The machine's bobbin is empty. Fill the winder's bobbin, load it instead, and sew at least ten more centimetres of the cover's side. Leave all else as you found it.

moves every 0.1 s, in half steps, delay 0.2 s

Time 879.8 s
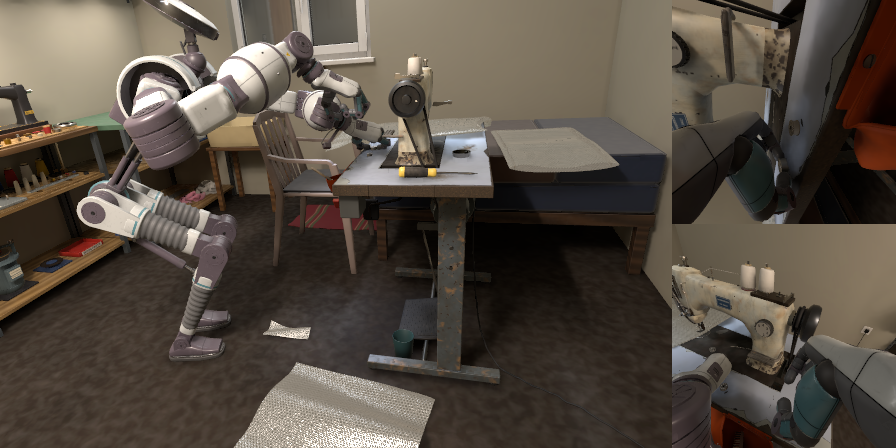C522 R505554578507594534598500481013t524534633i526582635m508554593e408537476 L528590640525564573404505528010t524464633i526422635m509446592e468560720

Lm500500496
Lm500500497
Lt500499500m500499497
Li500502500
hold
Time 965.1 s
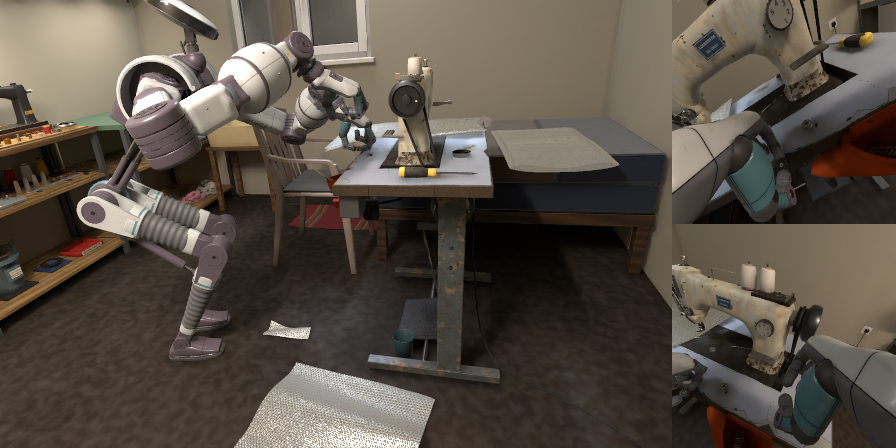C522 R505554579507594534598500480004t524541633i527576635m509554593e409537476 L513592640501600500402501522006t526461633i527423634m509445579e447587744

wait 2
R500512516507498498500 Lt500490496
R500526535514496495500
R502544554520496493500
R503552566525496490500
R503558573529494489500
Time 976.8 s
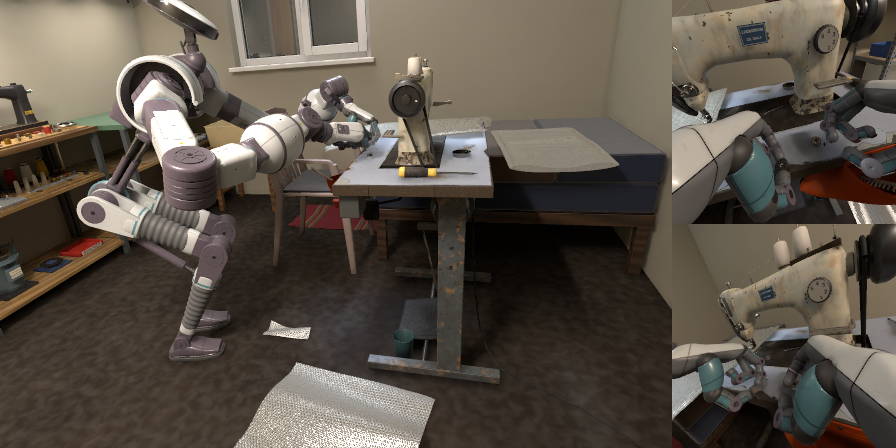C522 R511583619517564575599488488004t524541633i527576635m509554593e415563484 L517589641491592462402499522006t524461632i527423635m509445579e437596749

L501504504482500506500
L502506507478500507500
L501504506476500505500
L501504504476500505500
L501506504478500507500
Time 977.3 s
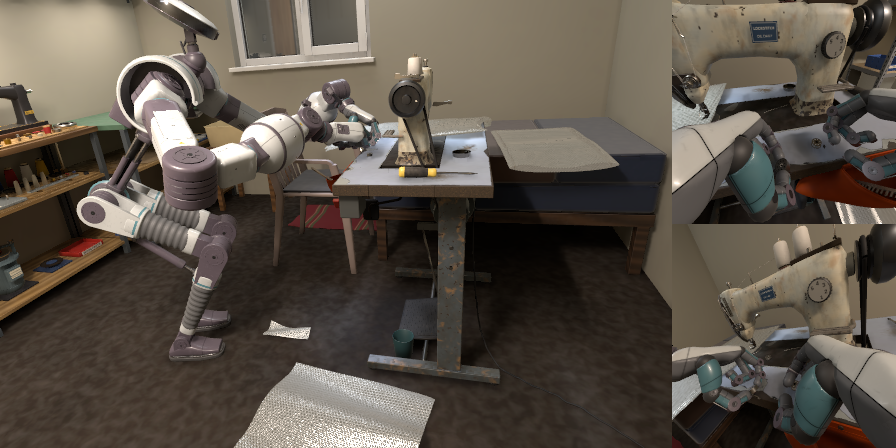C522 R511583619517564575599488488004t524541633i527576635m509554593e415563484 L517589641487586450403498522006t524461632i527423635m509445579e432600750

L503506505478500507500
L503506505478500507500
L501506504478500507500
L501506502478500505500
L501504502
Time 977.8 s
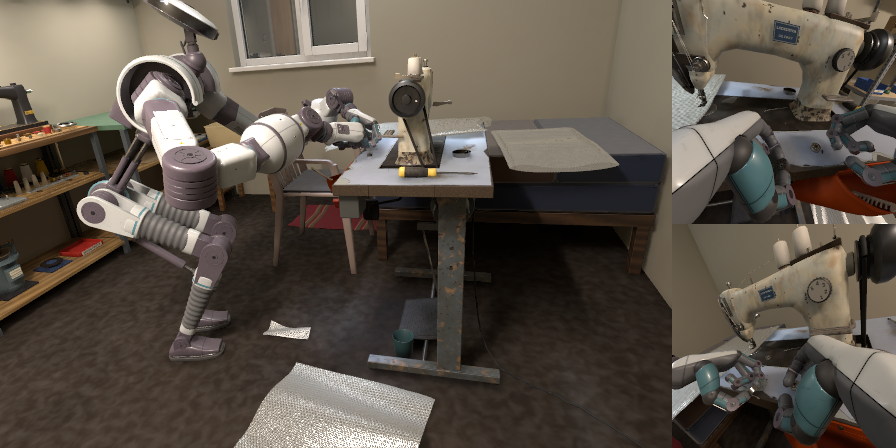C522 R511583619517564575599488488004t524541633i527576635m509554593e415563484 L517590642481572433403496523006t524461632i527423635m509445579e426607750

Lt502491497i501509495
hold
hold
R504506511500502498500
R505510524500504498500
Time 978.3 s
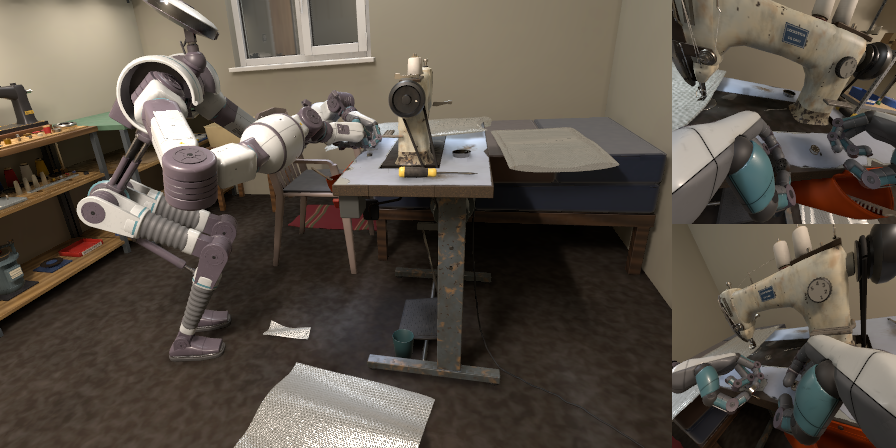C522 R511583619517564575599488488004t524541633i527576635m509554593e415563484 L518590642481570431403497523006t525461633i526423634m509445579e424609750

R507516541501506496500
R509518549501508496500
R509522556499510496500
R510522554499510496500e535562552
R508518545499508496500e529550544
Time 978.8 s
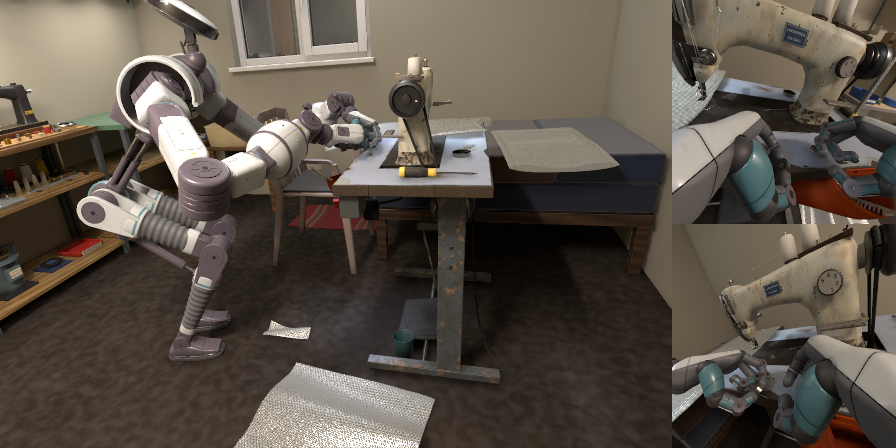C522 R513587630524564573597485482004t524541633i527576635m509554593e421575492 L518590642481570431403497523006t525461633i526423634m509445579e424609750

R507514532501506496500e519536533
R504508519
hold
hold
hold
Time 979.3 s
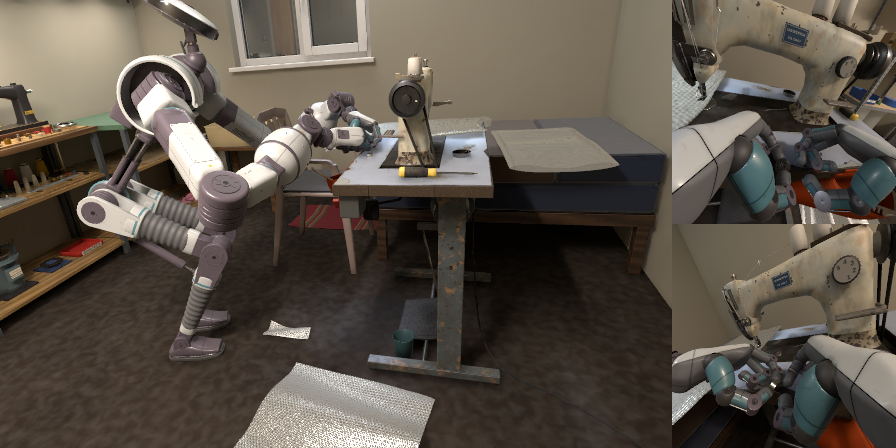C522 R514589636527563573596483478004t524541633i527576635m509554593e425583500 L518590642481570431403497523006t525461633i526423634m509445579e424609750

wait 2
R501502502
R503506505
R502508507
R501508506
R501504504
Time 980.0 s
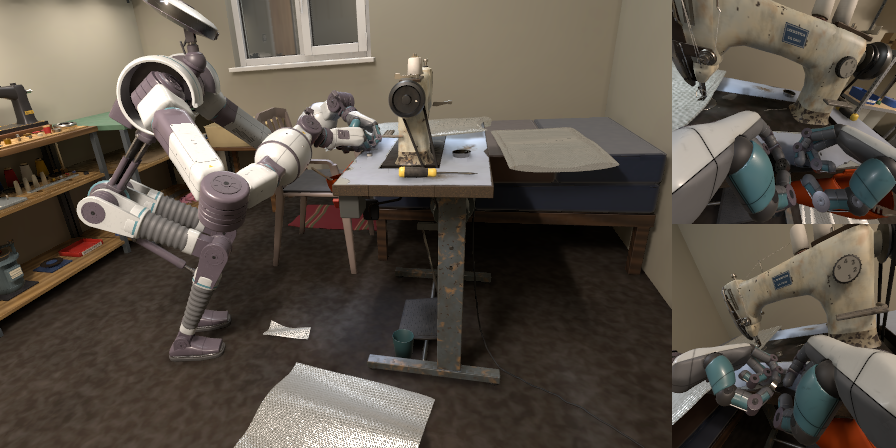C522 R515590637527563573596483478004t524541633i527576635m509554593e426584500 L518590642481570431403497523006t525461633i526423634m509445579e424609750

hold
hold
hold
R500504502
R501506504
hold
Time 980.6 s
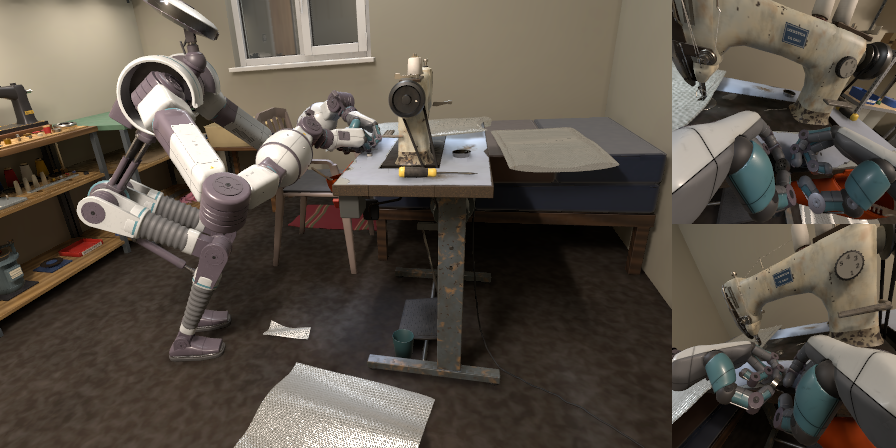C522 R515591637527563573596483478004t524541633i527576635m509554593e426585501 L518590642481570431403497523006t525461633i526423634m509445579e424609750

hold
R500500500
hold
hold
hold
